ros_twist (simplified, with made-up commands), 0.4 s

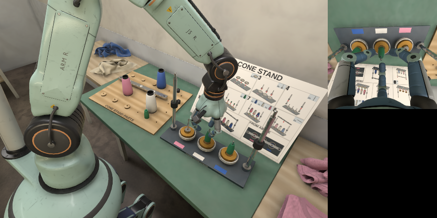R 290 -292 915, 1 -1 -100, 59 80 0, 38, tips 0 -27 147, 23 13 147, -24 13 147. Base. Camera -157 -409 1397, 62 42 -66, 55 -84 -1

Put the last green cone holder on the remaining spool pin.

twist: {linear: {x: -0.155, y: 0.141, z: 0.006}, angular: {x: 0.01, y: 0.00, z: -0.36}}
gripper: {position: 0.038}
thumb: {thumb_x: 0.000, thumb_y: 0.000, thumb_z: 0.000}
index: {index_x: 0.000, index_y: 0.000, index_z: 0.000}
middle: {middle_x: 0.000, middle_y: 0.000, middle_z: 0.000}
cmd_vel: {linear: {x: 0.000, y: 0.000}, angular: {z: 0.000}}
